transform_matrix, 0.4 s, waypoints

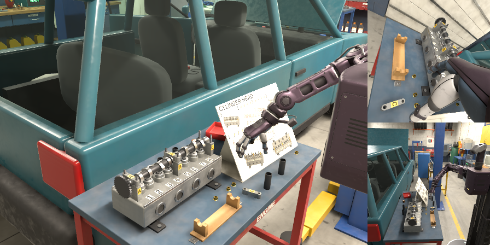R 421 -233 970, -1 2 -100, 59 81 1, 80, tips 12 -7 104, 20 86 105, 6 85 105, -8 34 56, -18 33 50. Base. Camera -63 741 1559, 57 -71 -41, -77 -63 2
matrix: -0.806 0.592 -0.009 0.421 0.591 0.806 0.017 -0.233 0.017 0.008 -1.000 0.970; gripper: 0.080; thumb: 0.012 -0.007 0.104; index: 0.020 0.086 0.105; middle: 0.006 0.085 0.105; ring: -0.008 0.034 0.056; little: -0.018 0.033 0.050
base: 0.000 0.000 0.000

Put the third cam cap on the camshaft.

matrix: -0.806 0.592 -0.007 0.420 0.591 0.806 0.019 -0.234 0.017 0.011 -1.000 0.971; middle: 0.005 0.085 0.105; ring: -0.008 0.033 0.056
base: -0.050 -0.045 -0.007
